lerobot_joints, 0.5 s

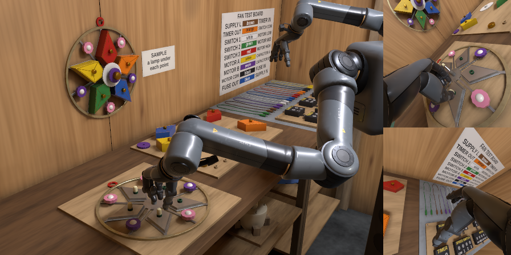R joints 97 38 -68 80 -112 83 -117, 604 54 283, 0 0 -100, 100 0 0, 96, tips 17 -13 122, 29 106 123, 6 107 125, -18 107 121. L joints -47 26 77 97 86 -78 -49, 30 720 66, 10 4 -99, -94 -32 -10, 23, tips 16 -27 123, 25 -67 125, 6 -67 124, -13 -40 66. Torso joints 615. Base. Camera -774 894 586, 89 -28 -36, -30 -95 0
{"right_j1.pos": 97.1, "right_j2.pos": 38.3, "right_j3.pos": -68.3, "right_j4.pos": 80.0, "right_j5.pos": -111.7, "right_j6.pos": 82.5, "right_j7.pos": -117.5, "right_grip.pos": 100, "right_thumb_x.pos": 16.8, "right_thumb_y.pos": -12.7, "right_thumb_z.pos": 121.9, "right_index_x.pos": 29.1, "right_index_y.pos": 106.0, "right_index_z.pos": 123.5, "right_middle_x.pos": 5.6, "right_middle_y.pos": 107.0, "right_middle_z.pos": 124.6, "right_ring_x.pos": -18.0, "right_ring_y.pos": 106.8, "right_ring_z.pos": 121.1, "left_j1.pos": -47.2, "left_j2.pos": 26.2, "left_j3.pos": 76.7, "left_j4.pos": 96.6, "left_j5.pos": 85.9, "left_j6.pos": -77.8, "left_j7.pos": -48.8, "left_grip.pos": 24, "left_thumb_x.pos": 16.3, "left_thumb_y.pos": -26.9, "left_thumb_z.pos": 123.4, "left_index_x.pos": 25.3, "left_index_y.pos": -66.7, "left_index_z.pos": 124.7, "left_middle_x.pos": 5.6, "left_middle_y.pos": -66.5, "left_middle_z.pos": 124.4, "left_ring_x.pos": -13.1, "left_ring_y.pos": -40.2, "left_ring_z.pos": 66.1, "t1.pos": 614.5, "forward.pos": 0.0, "left.pos": 0.0, "turn_left.pos": 0.0}

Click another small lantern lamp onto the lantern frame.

{"right_j1.pos": 97.1, "right_j2.pos": 38.3, "right_j3.pos": -68.3, "right_j4.pos": 79.9, "right_j5.pos": -111.7, "right_j6.pos": 82.5, "right_j7.pos": -117.5, "right_grip.pos": 100, "right_thumb_x.pos": 16.8, "right_thumb_y.pos": -12.7, "right_thumb_z.pos": 121.9, "right_index_x.pos": 29.1, "right_index_y.pos": 105.9, "right_index_z.pos": 123.5, "right_middle_x.pos": 5.6, "right_middle_y.pos": 107.0, "right_middle_z.pos": 124.6, "right_ring_x.pos": -18.0, "right_ring_y.pos": 106.8, "right_ring_z.pos": 121.1, "left_j1.pos": -48.6, "left_j2.pos": 25.0, "left_j3.pos": 75.9, "left_j4.pos": 111.9, "left_j5.pos": 94.1, "left_j6.pos": -86.9, "left_j7.pos": -50.5, "left_grip.pos": 25, "left_thumb_x.pos": 16.4, "left_thumb_y.pos": -26.2, "left_thumb_z.pos": 123.5, "left_index_x.pos": 25.5, "left_index_y.pos": -66.3, "left_index_z.pos": 124.8, "left_middle_x.pos": 5.6, "left_middle_y.pos": -67.3, "left_middle_z.pos": 124.5, "left_ring_x.pos": -13.1, "left_ring_y.pos": -40.1, "left_ring_z.pos": 66.4, "t1.pos": 614.5, "forward.pos": 0.0, "left.pos": 0.0, "turn_left.pos": 0.0}
